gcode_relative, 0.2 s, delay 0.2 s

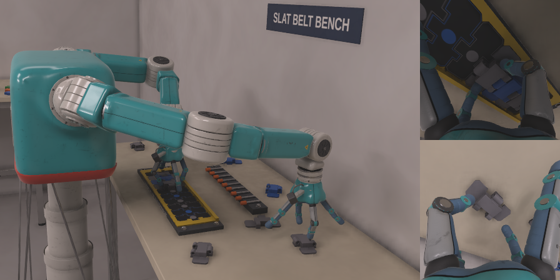R 531 -466 49, 0 0 -100, 21 98 0, 62, tips 0 -38 123, 94 0 111, 0 37 123, -94 0 111. L 313 -33 29, 0 1 -100, -100 0 0, 43, tips 0 29 123, 97 0 107, 0 -28 123, -98 0 107. Base. Camera -88 -1376 586, 35 89 -29, 93 -36 3

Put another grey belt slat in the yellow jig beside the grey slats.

T1 G91 G1 X0.0 Y0.0 Z0.0 A0.0 B0.0 C0.0 S61.8
T2 G91 G1 X-0.1 Y0.0 Z2.0 A0.0 B0.0 C0.0 S61.4
T2 M100 (ring) 1.1 0.0 1.1
